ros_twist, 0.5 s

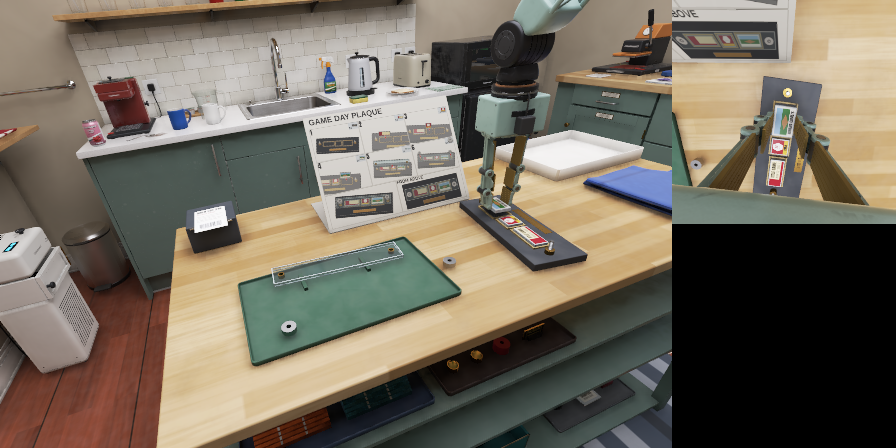R 932 4 63, 0 0 -100, -16 -99 0, 41. Camera 331 615 464, 83 -26 -50, -34 -94 -9

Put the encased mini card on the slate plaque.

twist: {linear: {x: 0.003, y: -0.001, z: -0.015}, angular: {x: 0.00, y: 0.00, z: 0.00}}
gripper: {position: 0.031}
